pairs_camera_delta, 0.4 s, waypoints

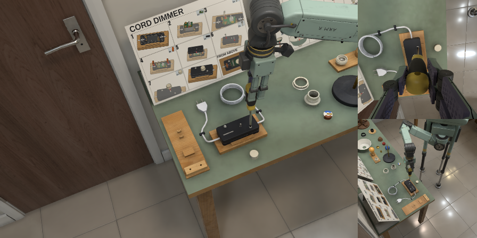R 207 -82 928, 7 58 81, 20 79 -59, 31. Base. Camera 966, -15 -58 -80

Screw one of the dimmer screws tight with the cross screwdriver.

position x=-1 y=-3 z=-3 rotation rx=-2.0 ry=-5.8 rz=-9.0 grip=-31 | base forward=+0 left=+0 turn_left=+0.0
